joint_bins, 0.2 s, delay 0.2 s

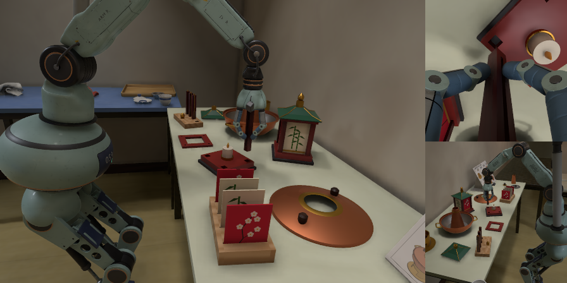R joints 7 31 91 2 47 -143, 526 -67 121, 3 0 -100, -70 71 -2, 16, tips 0 -15 146, 14 8 146, -14 8 147. Torso joints 247. Base. Camera 336 -851 411, 9 92 -37, 100 -7 5

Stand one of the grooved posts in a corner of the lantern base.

128 129 127 128 128 128 2 128 128 128 128 128 128 128 128 128 128 128 128 128
